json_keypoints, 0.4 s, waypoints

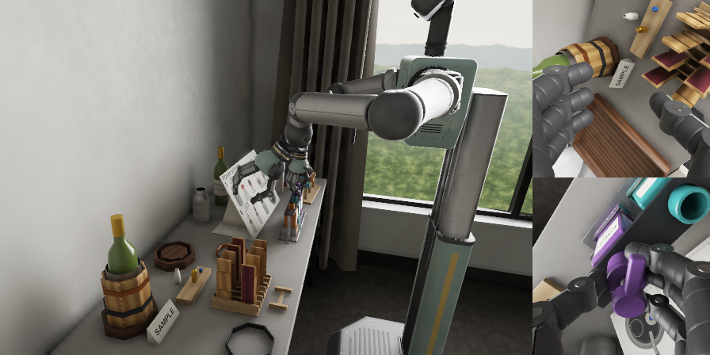R 486 -169 934, 1 0 -100, 71 70 0, 27, tips 0 -19 144, 23 12 144, 0 26 147, -23 12 144. L 565 381 1132, 59 18 -79, -73 -30 -61, 48, tips 0 34 145, 23 -32 147, 0 -32 147, -23 -32 147. Base. Camera 299 1258 1533, 21 -91 -36, -97 -24 3
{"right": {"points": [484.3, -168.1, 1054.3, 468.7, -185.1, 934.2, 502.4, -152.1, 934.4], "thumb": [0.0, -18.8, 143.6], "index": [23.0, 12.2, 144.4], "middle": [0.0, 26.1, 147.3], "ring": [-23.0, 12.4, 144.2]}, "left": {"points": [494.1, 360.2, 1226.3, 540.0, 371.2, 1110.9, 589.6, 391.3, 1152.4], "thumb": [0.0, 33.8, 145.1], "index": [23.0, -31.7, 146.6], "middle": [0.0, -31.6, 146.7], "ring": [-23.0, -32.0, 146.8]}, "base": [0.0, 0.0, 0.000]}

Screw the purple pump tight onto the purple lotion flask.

{"right": {"points": [484.4, -165.4, 1052.6, 469.1, -165.5, 932.4, 501.4, -169.0, 932.7], "thumb": [0.0, -15.9, 142.2], "index": [23.0, 12.5, 144.4], "middle": [0.0, 21.1, 146.3], "ring": [-23.0, 11.7, 143.9]}, "left": {"points": [494.0, 359.9, 1226.4, 539.9, 371.0, 1111.0, 589.5, 391.0, 1152.5], "thumb": [0.0, 33.9, 145.1], "middle": [0.0, -31.7, 146.7], "ring": [-23.0, -32.2, 146.8]}, "base": [-0.1, 0.0, 0.000]}
